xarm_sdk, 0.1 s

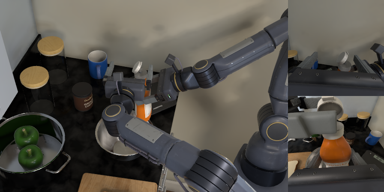R 511 -162 229, 87 6 -50, 7 -100 0, 80. L 546 -156 333, 7 -100 -4, -100 -7 4, 110. Camera 337 721 1142, 13 -68 -72, -98 -21 3
right.set_servo_cartesian([511.1, -162.3, 228.7, 179.8, -60.2, 4.3])
right.set_gripper_position(614)
left.set_servo_cartesian([545.7, -155.7, 333.1, 128.9, -86.8, -35.0])
left.set_gripper_position(850)

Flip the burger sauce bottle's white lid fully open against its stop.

right.set_servo_cartesian([510.7, -162.2, 230.0, 179.8, -60.3, 4.3])
right.set_gripper_position(554)
left.set_servo_cartesian([545.7, -155.9, 325.2, 102.8, -80.7, -9.0])
